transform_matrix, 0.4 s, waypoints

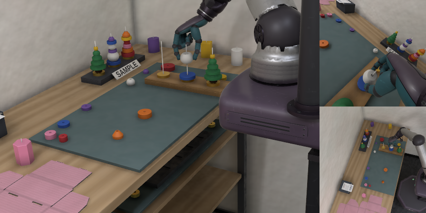R 487 -295 955, -9 26 -96, 94 34 0, 24, tips 16 20 125, 15 72 126, 6 45 63, -10 43 55, -22 42 51. Base. Camera -330 1080 1504, 51 -75 -41, -84 -54 -7
matrix: -0.327 0.941 -0.092 0.487 0.905 0.339 0.255 -0.295 0.271 0.000 -0.962 0.955; gripper: 0.024; thumb: 0.016 0.020 0.125; index: 0.015 0.072 0.126; middle: 0.006 0.045 0.063; ring: -0.010 0.043 0.055; little: -0.022 0.042 0.051
base: 0.000 0.000 0.000

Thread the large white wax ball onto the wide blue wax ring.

matrix: -0.326 0.941 -0.090 0.487 0.906 0.338 0.253 -0.294 0.269 0.001 -0.963 0.916; gripper: 0.008; thumb: 0.016 0.027 0.123; index: 0.016 0.065 0.124; middle: 0.006 0.044 0.063; ring: -0.010 0.043 0.056
